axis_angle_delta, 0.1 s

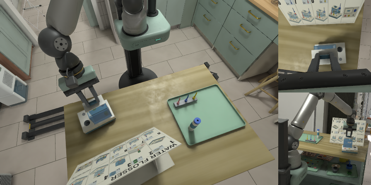R 534 -308 147, 34 7 -94, 19 -98 0, 27. Base. Camera 821 -197 605, -50 12 -86, 31 95 -5

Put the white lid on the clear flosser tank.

position: -0.1 -0.1 -0.2; rotation: -0.52 0.48 -0.71 0.7; gripper: 2.3
base: 0.0 0.0 0.0
